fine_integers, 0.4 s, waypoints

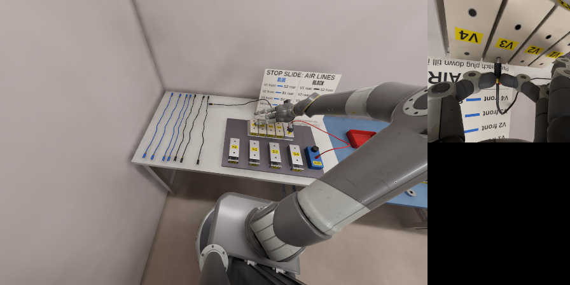R 670 -40 900, 45 35 -82, -41 90 15, 5, tips 0 -16 159, 30 101 174, 0 12 161, -30 93 177. Base. Head 13 57. Camera 8 172 1547, 53 12 -84, 22 -98 0
67030,-3998,89964,-4879,25327,3609,474,0,-1647,15863,3034,10149,17427,0,1158,16100,-3034,9309,17727,0,0,0,2197,9966

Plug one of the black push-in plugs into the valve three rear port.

66430,-4107,89833,-5284,26296,2959,0,0,-147,14912,3034,10694,17062,0,-1195,14499,-3034,9428,17668,-2,0,4,2193,9966
